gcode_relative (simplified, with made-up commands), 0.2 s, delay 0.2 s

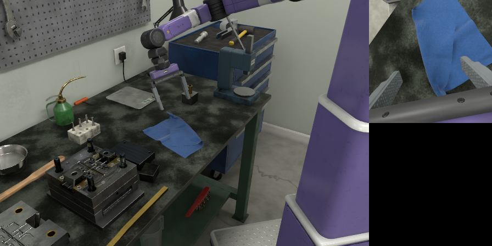R 388 443 121, -27 -27 -92, -20 95 -22, 110. Camera -808 672 734, 84 -19 -51, -22 -98 1

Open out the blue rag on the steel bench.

G91 G1 X-41.4 Y-0.2 Z25.3 A5.2 B-4.8 C3.7 S110.0
